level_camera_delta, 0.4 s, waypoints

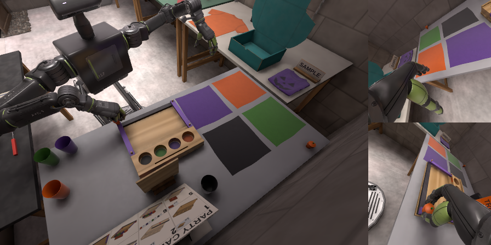R -312 643 452, 0 100 -1, 96 0 29, 23, tips 18 26 124, 23 62 124, 6 66 124, -11 43 56, -23 42 51. L 124 560 889, 0 100 -1, -79 0 61, 96, tips 15 12 123, 21 -106 124, 4 -106 125, -13 -107 122, -28 -104 102. Base. Camera 725, 1 83 56, 100 -1 0

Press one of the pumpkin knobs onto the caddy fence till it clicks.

R500504500500500501485t501533487i498486495m501484493r500500500l500500500 L500500500500501500500
